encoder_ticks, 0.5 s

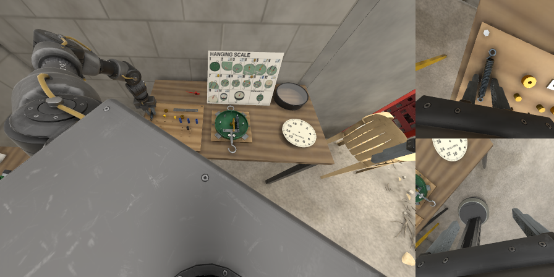R joints -32 146 36 127 -53 28 170, 422 -301 408, 0 0 -100, 0 -100 0, 110. L joints 68 74 -115 79 -43 2 -42, 348 635 18, 0 0 -100, 65 -76 0, 26. Torso joints 896. Base. Head 34 63. Camera 102 36 724, 37 26 -89, 56 -83 0
1686,3704,2461,3497,1450,2368,3982,110,2821,2890,735,2949,1556,2071,1567,26,896,0,0,2048,2439,2766

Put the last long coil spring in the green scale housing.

1686,3704,2461,3497,1450,2368,3982,110,2815,2888,735,2948,1566,2068,1569,0,896,0,0,2048,2438,2765
